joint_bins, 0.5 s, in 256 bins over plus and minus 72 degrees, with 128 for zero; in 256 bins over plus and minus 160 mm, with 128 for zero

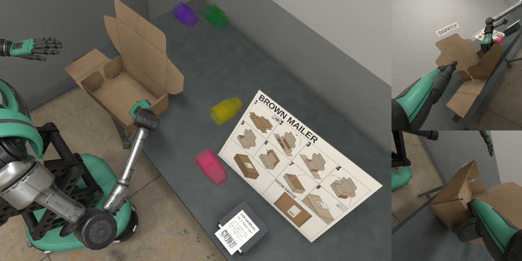R joints 17 46 -23 115 73 -66 -76, 437 -145 858, 42 6 -91, -16 99 -1, 4, tips 16 40 122, 22 60 124, 4 60 124, -13 60 120, -28 60 109. L joints -52 7 42 137 110 -59 -81, 258 284 909, 50 -36 -79, -64 46 -61, 28, tips 56 -104 74, 26 -140 101, 4 -153 102, -18 -145 98, -40 -123 85. Torso joints 279. Base. Camera 212 -692 1794, 32 37 -87, 78 -62 2

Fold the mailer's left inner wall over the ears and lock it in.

128 128 128 128 128 128 128 1 128 129 128 128 126 127 128 126 128 129 126 128 128 125 127 128 128 128 128 128 128 128 74 128 128 128 128 128 128 128 128 128 128 128 128 128 128 128 128 128 128 128
